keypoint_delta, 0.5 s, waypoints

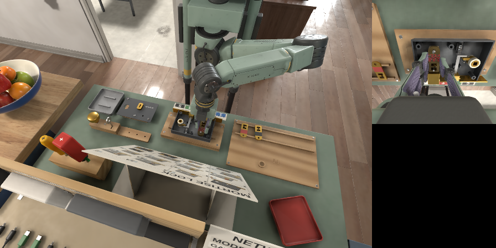R 51 633 400, 0 100 0, -96 0 28, 25. Base. Camera 687, -2 84 54, 100 2 0

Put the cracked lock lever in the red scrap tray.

R501475498492500504510500498 B500500500
